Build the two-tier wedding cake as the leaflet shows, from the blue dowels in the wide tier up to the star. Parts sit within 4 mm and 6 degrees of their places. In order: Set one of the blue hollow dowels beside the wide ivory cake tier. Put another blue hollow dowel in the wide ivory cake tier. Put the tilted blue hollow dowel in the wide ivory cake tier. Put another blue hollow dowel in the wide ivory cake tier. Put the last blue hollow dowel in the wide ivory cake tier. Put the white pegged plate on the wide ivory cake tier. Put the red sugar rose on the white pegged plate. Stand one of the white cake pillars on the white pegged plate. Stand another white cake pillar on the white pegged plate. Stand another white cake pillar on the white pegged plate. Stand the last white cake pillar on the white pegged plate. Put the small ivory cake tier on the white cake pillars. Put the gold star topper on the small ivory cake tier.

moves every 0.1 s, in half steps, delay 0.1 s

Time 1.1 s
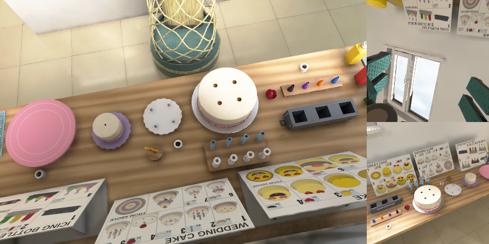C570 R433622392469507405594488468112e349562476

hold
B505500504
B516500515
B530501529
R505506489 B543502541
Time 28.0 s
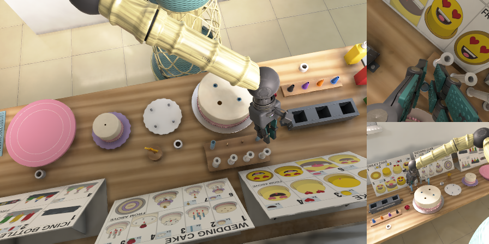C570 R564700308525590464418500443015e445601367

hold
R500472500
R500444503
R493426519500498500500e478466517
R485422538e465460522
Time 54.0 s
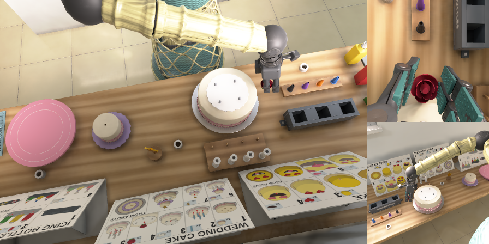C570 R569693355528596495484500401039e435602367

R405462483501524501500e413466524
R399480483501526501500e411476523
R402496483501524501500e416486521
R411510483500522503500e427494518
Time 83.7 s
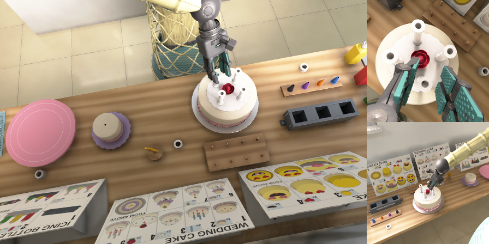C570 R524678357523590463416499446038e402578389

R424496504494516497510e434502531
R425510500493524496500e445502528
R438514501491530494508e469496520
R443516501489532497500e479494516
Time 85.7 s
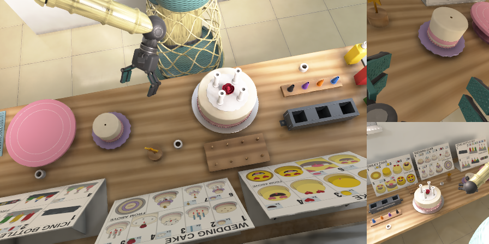C570 R447712358462567437415500552112e377595389

R493544502
R499524501
hold
hold
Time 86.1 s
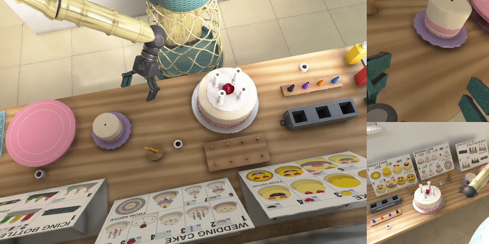C570 R446718358461567437415500553112e380598386

hold
hold
R497474497
R491450494501498501500e462474539
R486444489507486498500
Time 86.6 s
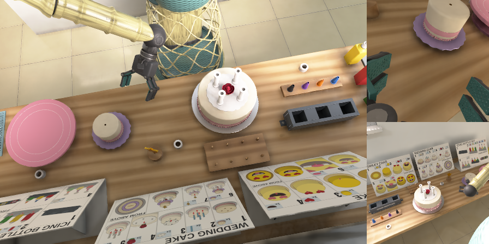C570 R445714358461567437415500552112e378597387

R477452481514476497500
R466456469516472498500
R461458462516470498500
R464468465517470497500
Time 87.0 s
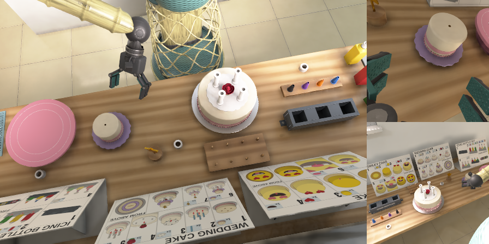C570 R439704352473574438407496536112e360593405

R466476469517472497500
R467480468514472497500e425538572
R465480467514470497500
R463480467517470497500
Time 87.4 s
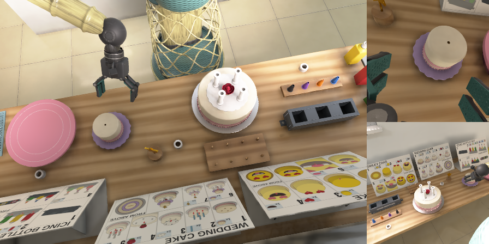C570 R431698345489582443401496513112e341599423

R463482467518472498500
R468484469517472500500e472524532
R473488471516470498500e478526523
R471498467513474498500e485522510
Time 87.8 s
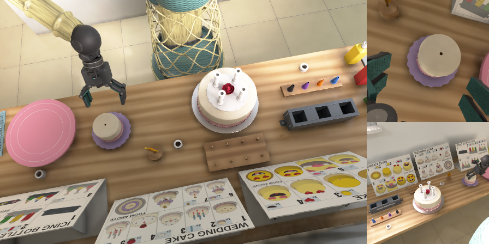C570 R423694338503589454401498490112e332605434

R471506461510480498500
R482522469506490500500
R497530483
R503520494500500500500
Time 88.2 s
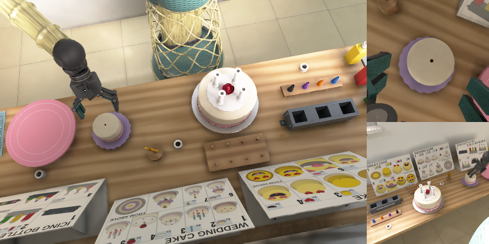C570 R418697330509591460403500477112e330609434

hold
hold
hold
hold
hold
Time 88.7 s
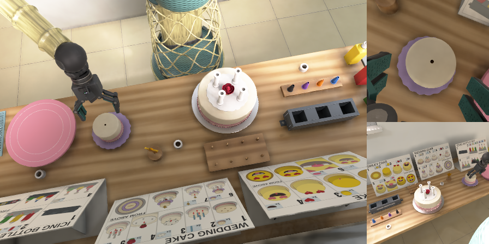C570 R418699330509591460403500477112e331609433

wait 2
R504520482
R506542465
R506552462e525500454
R505550469e521508459
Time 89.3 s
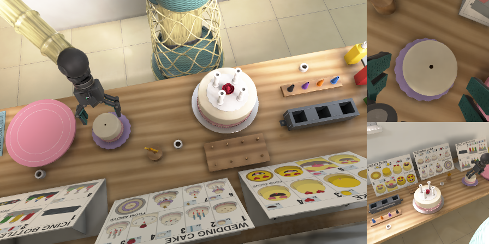C570 R419704326509591460403500478112e334608428

R504544476e519504466
R505536480e515504473
R504520490
hold
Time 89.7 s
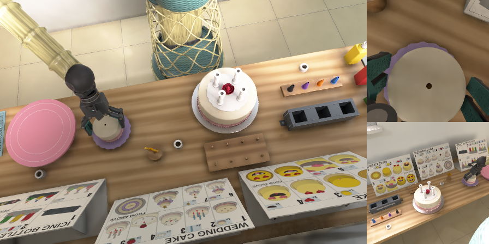C570 R420715320509591461403500478112e339609419

hold
R501498501500500500460
R501500501500500500460
R500500500500500500460
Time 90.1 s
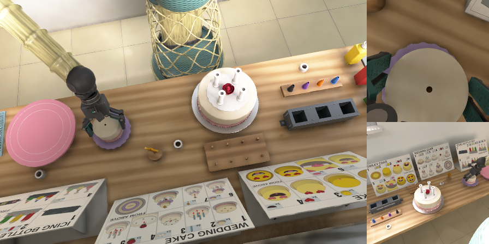C570 R420714320509591460403500478110e338609419

R500500500500500500490
R500502500500500500490
R500502500500500500490
R500502500500500500490
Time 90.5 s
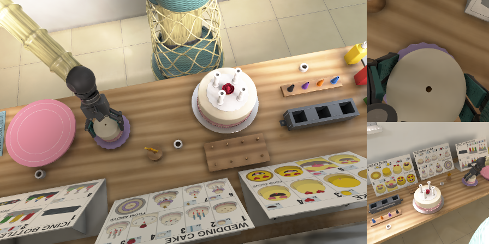C570 R420714320509591460403500478096e338609419

hold
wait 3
R507474501
R516446504500498500500
R541426512500494500500e511468508
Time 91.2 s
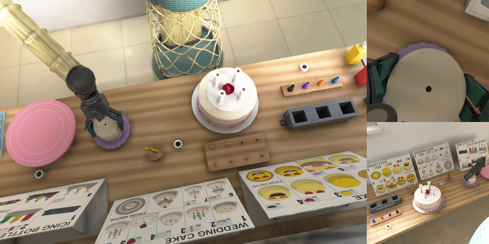C570 R421711320510591460403500477096e339606421

R567422520499490501500e521462498
R582428524499486501500e531456491
R585434524500486500500e537454488
R585440524501486499500e539454485
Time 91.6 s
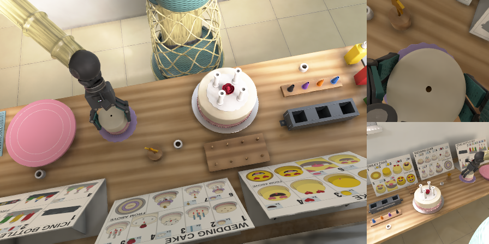C570 R433697323512591460404499471096e343599420

R588442524501488499500e544454484
R592446525500488500500e548456479
R595452525500488500500e552456478
R595456525500486500500e555458478
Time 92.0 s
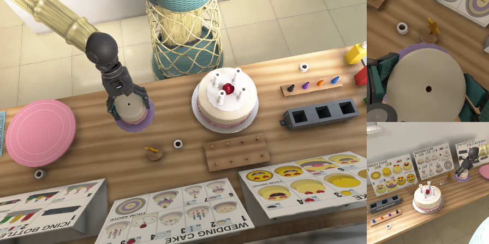C570 R455684329515591462408499461096e356586415

R597460527500484497500e556462479
R598462525500484497500e559464476
R599466524500486500500e560468472
R601468525500486500500
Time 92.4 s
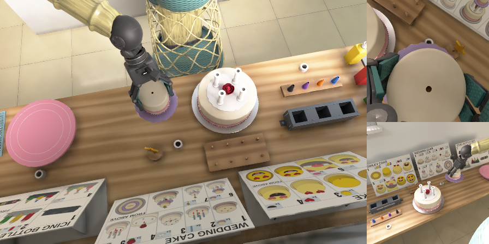C570 R476675335520591464413499451096e369578410

R601470525501486499500
R599470527500486497500e566474475
R601470525499484499500e566478475
R599470524500484500500e569480475
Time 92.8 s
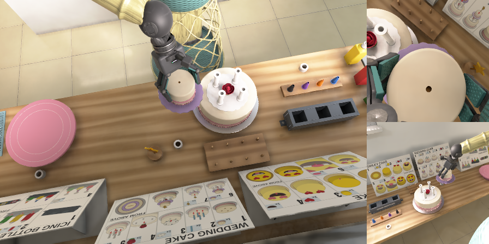C570 R496670340523591466418500443096e381572406

R602472524501484499500e567484476
R602474524500484497500e569486478
R599476524499484499500e569488478
R594486524499488499500e572490478
